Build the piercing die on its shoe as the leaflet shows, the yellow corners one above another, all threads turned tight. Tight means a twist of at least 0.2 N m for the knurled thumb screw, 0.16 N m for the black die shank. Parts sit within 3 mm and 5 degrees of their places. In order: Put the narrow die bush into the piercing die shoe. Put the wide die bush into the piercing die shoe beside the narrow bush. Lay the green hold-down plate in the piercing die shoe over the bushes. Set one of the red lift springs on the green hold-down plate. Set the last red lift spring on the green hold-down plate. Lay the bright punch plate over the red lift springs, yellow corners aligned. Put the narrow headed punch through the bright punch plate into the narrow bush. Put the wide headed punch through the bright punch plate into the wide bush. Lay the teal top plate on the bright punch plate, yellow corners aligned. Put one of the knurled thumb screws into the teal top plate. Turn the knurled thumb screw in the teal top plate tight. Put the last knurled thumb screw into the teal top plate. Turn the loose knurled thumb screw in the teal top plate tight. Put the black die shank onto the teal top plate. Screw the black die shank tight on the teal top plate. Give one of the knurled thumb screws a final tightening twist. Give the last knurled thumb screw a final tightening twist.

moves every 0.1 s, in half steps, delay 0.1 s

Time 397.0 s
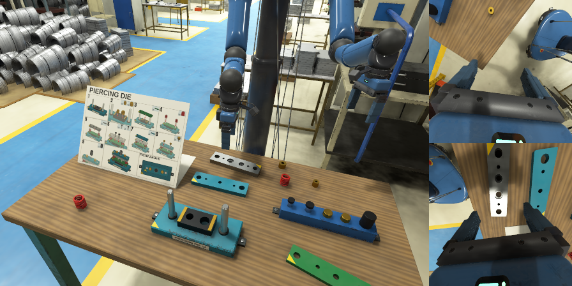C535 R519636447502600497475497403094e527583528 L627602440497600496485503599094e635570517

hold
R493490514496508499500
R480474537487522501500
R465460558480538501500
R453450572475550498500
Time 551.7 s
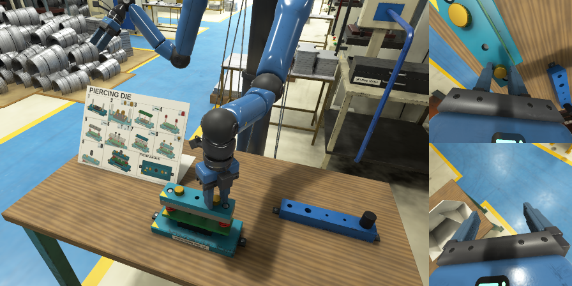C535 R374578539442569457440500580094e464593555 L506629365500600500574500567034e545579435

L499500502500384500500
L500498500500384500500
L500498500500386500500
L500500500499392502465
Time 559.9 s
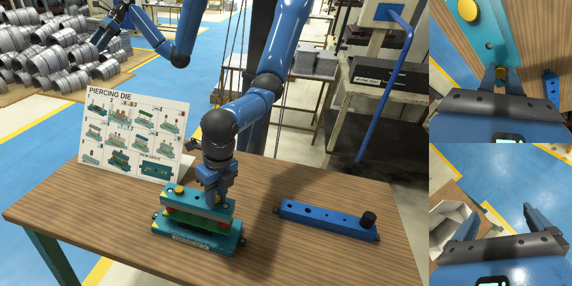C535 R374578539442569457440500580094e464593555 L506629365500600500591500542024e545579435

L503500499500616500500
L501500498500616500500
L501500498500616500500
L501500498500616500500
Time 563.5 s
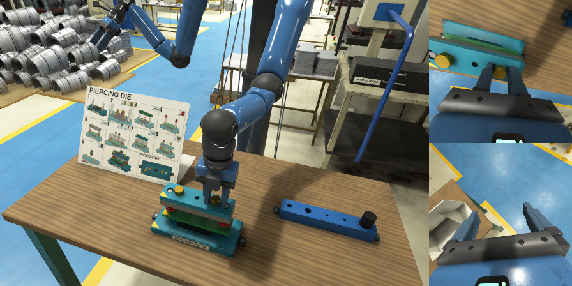C535 R374578540442569457440500580094e464593555 L506629365500600500600500495034e545579435

L501500498499388502500
L502500501500388500500
L502500501500388500500
L499500502500386500500
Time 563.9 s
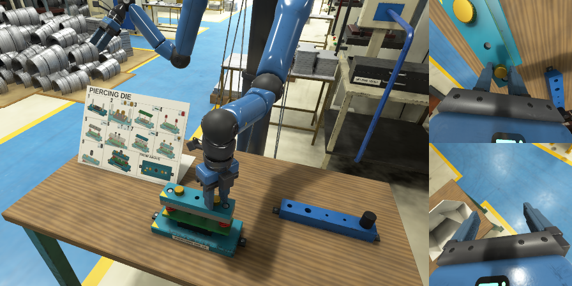C535 R374577539442569457440500580094e464593555 L507629365500600499569500573034e545579435

L499500502502386501500
L498500499502388501500
L501500498500396500500
L501500498498436499500
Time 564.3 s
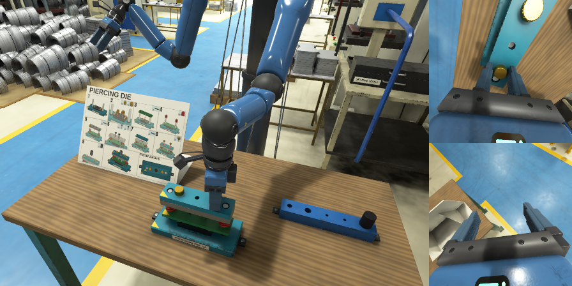C535 R374578539442569457440500580094e464593555 L506629365500600500490500599034e545579435

L502500501500478500500
hold
L500500500
L500500500500500500465
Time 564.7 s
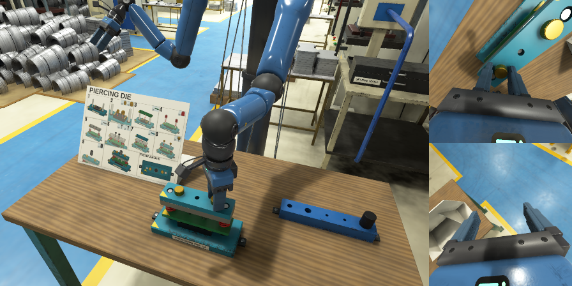C535 R374578539442569457440500580094e464593555 L507629365500600500471500596034e545579435

hold
hold
hold
hold
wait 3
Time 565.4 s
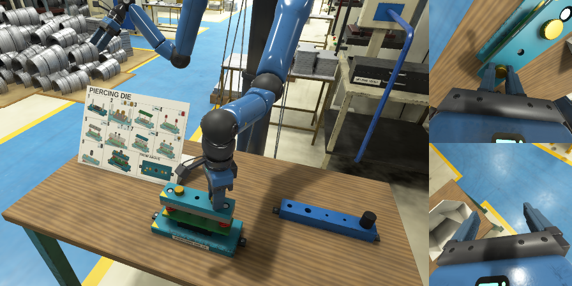C535 R374578539442569457440500580094e464593555 L506629365500600500471500596024e545579435

L501500498500508500500
L500500500500546500500
L500500500500586500500
L500500500500604500500
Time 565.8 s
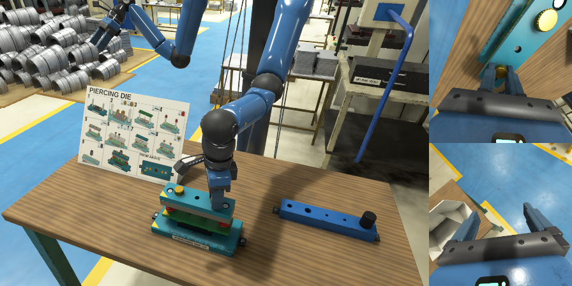C535 R374578539442569457440500580094e464593555 L507629365500600500506500600024e545579435

L500500500499608502500
L500500500499608502500
L500500500500608500500
L500500500500608500500
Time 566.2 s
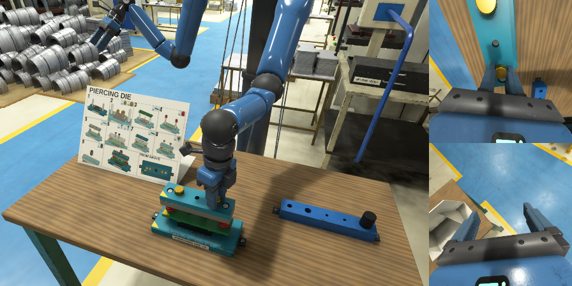C535 R374578539442569457440500580094e464593555 L506629365500600500577500563024e545579435

L500500500500608500500
L502500501500608500500
L502500501500608500500
L502500501500608500500
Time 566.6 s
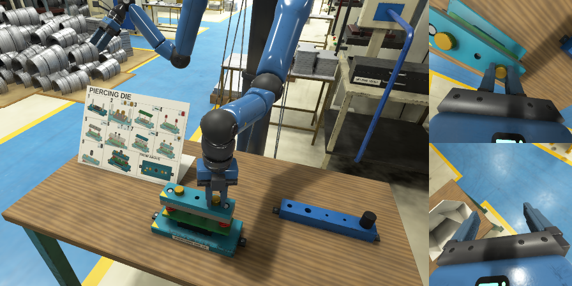C535 R374578539442569457440500580094e464593555 L506629365500600500599500486024e545579435

L502500501500606500500
L502500501500606500500
L502500501500608500500
L503500499500608500500
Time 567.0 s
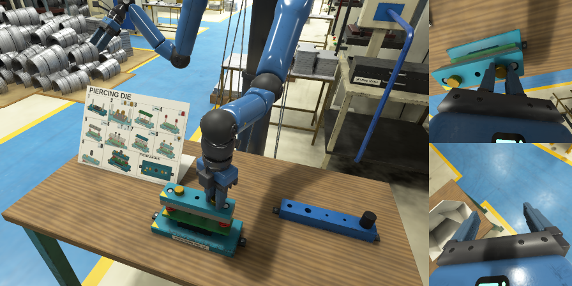C535 R374578539442569457440500580094e464593555 L506629365500600500557500418024e545579435

L503500499500608500500
L503500499500608500500
L503500499500606500500
L503500499500606500500
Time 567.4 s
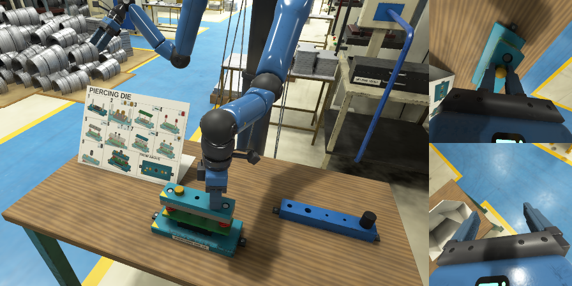C535 R374578540442569457440500580094e464593555 L506629365500600500478500402024e545579435

L503502499500608500500
L503502499500604500500
L504502498500596500500
L504502498500588500500
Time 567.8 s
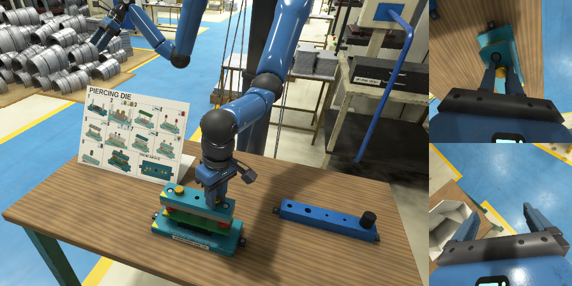C535 R374578540442569457440500580094e464593555 L506629365500600500415500447024e545579435

L502502497500578500500
L501502498500570500500
L500502500500560500500
L502502501500548500500
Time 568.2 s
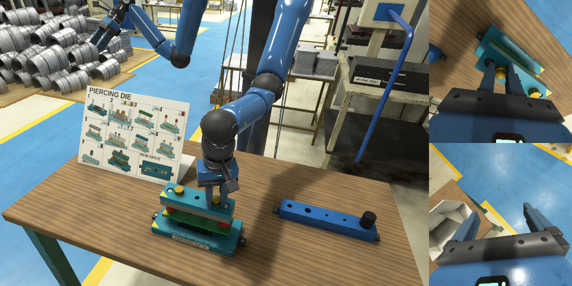C535 R374578539442569457440500580094e464593555 L506629365500600500400500496025e545579435

L502502501500538500500
L502502501500528500500
L502502501500518500500
L503502499500510500500
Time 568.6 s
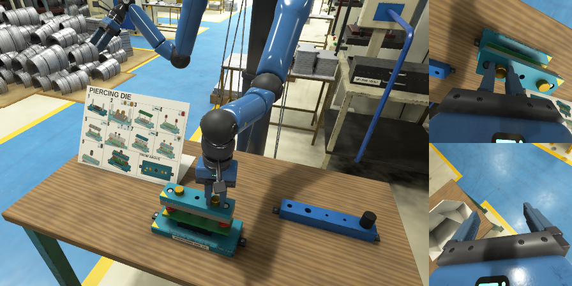C535 R374578539442569457440500580094e464593555 L506629365500600500401500517024e545579435

hold
hold
L503502499500508500500
L503502499500514500500
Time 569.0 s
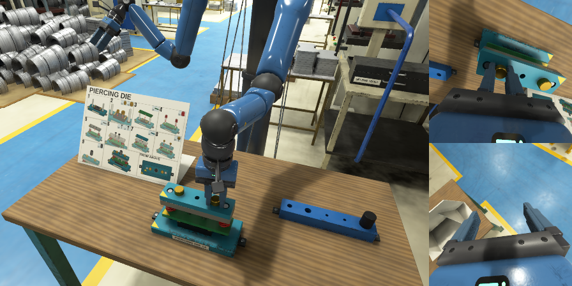C535 R374578540442569457440500580094e464593555 L506629365500600500402500520024e545579435

hold
hold
L501502498500508500500
L501502498500514500500
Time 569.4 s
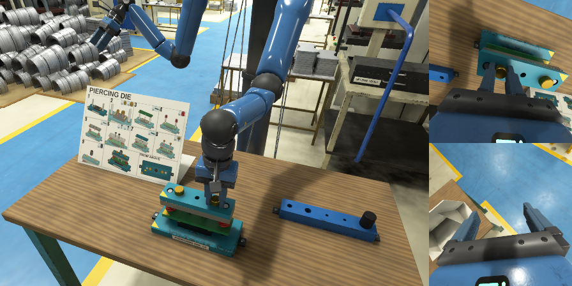C535 R374578540442569457440500580094e464593555 L506629365500600500403500526024e545579435

L503502499500510500500
hold
hold
L500500500500500500500
hold
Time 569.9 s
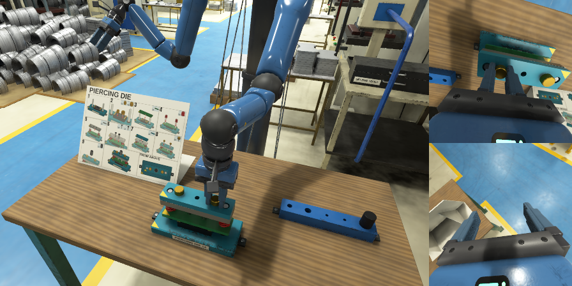C535 R374578539442569457440500580094e464593555 L506629365500600500404500529024e545579435

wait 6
L500500500500500500511
hold
hold
hold
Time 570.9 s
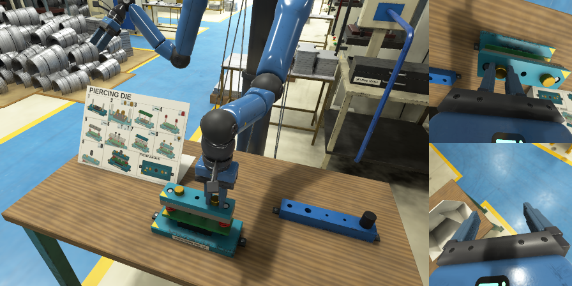C535 R374578539442569457440500580094e464593555 L506629365500600500404500529024e544579435

hold
hold
L500500500500492500500
L503500499500454500500
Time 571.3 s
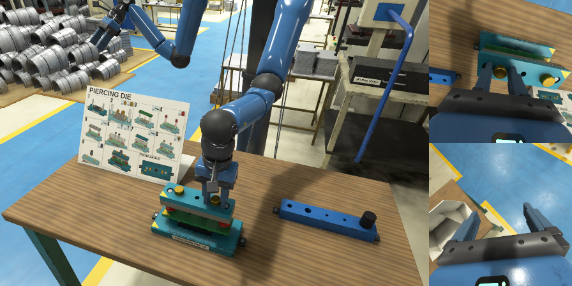C535 R374578539442569457440500580094e464593555 L506629365500600500404500529035e544579435

L503502499500416500500
L502502501500402500500
L502502501500400500500
L500502500500398500500
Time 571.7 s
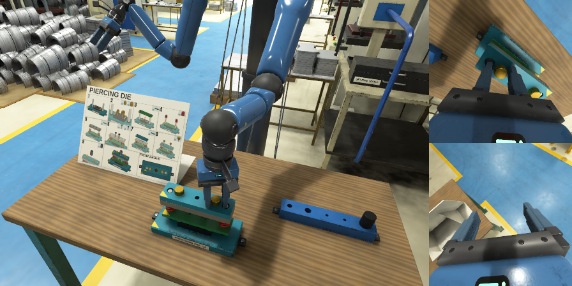C535 R374578540442569457440500580094e464593555 L507629365500600500405500468035e545579435

L499502502500398500500
L499502502500398500500
L497502501500398500500
L498502499500398500500
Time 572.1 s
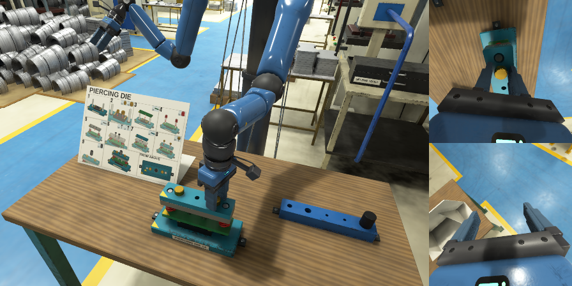C535 R374577539442569457440500580094e464593555 L507629365500600500456500410035e545579435

L500502500499398502500
L501502498499398502500
L499502497500408500465
L498502499500446500500
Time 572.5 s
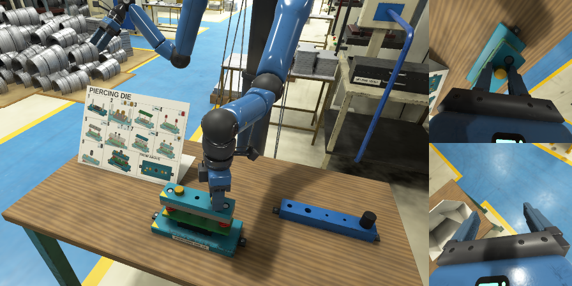C535 R374577539442569457440500580094e464593555 L507629365500600500531500405035e545579435

hold
hold
L499502497500500500500
hold
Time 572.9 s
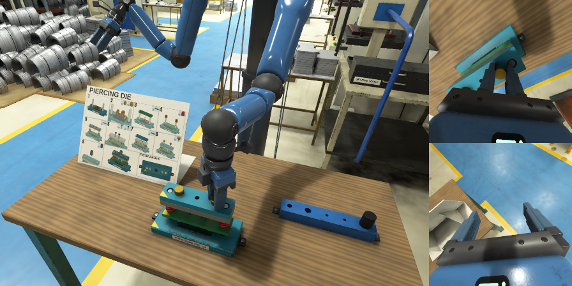C535 R374578540442569457440500580094e464593555 L507629365500600500545500411024e545579435

L499502497500510500500
L499502497500548500500
L499502497500588500500
L500502500500604500500
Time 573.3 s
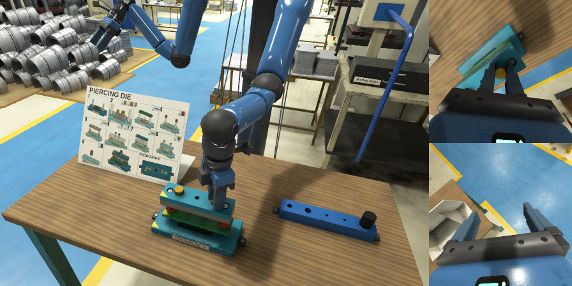C535 R374578540442569457440500580094e464593555 L507629365500600500523500403025e545579435

L500502500500606500500
L501502498500608500500
L501502498500606500500
L500502500500602500500
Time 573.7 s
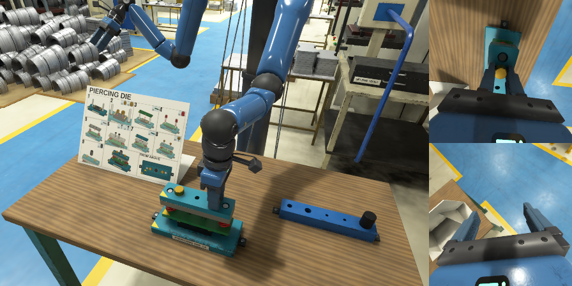C535 R374578540442569457440500580094e464593555 L507629365500600500447500415025e545579435

L500502500500598500500
L500502500500590500500
L500502500500580500500
L502502501500570500500
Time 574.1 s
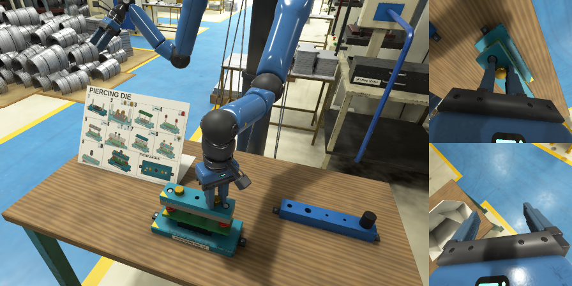C535 R374578539442569457440500580094e464593555 L506629365500600500405500469025e545579435

L502502501500560500500
L502502501500546500500
L502502501500536500500
L502502501500528500500
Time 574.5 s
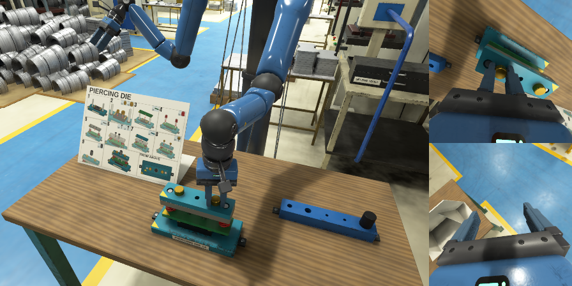C535 R374578540442569457440500580094e464593555 L506629365500600500400500508025e545579435

L503502499500518500500
L501502498500510500500
hold
hold
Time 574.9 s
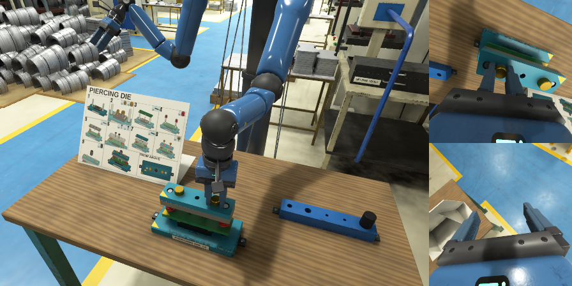C535 R374578540442569457440500580094e464593555 L506629365500600500402500519024e545579435

L501502498500508500500
L501502498500512500500
L503502499500510500500
hold
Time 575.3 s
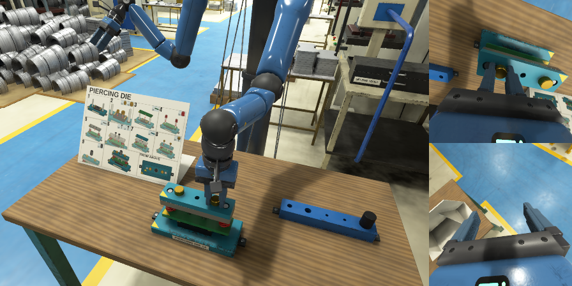C535 R374578540442569457440500580094e464593555 L506629365500600500403500524024e545579435

hold
L503502499500508500500
L503502499500512500500
L501502498500510500500
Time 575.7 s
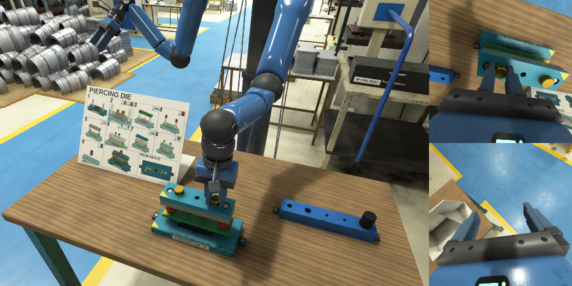C535 R374578540442569457440500580094e464593555 L506629365500600500404500528024e545579435

hold
hold
L503502499500500500510
hold
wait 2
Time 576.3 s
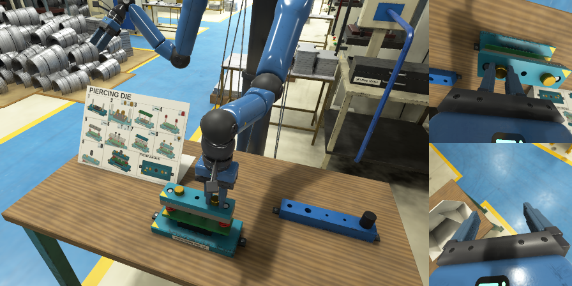C535 R374578540442569457440500580094e464593555 L506629365500600500405500531024e545579435

hold
hold
L501502498500492500500
L501502498500456500500
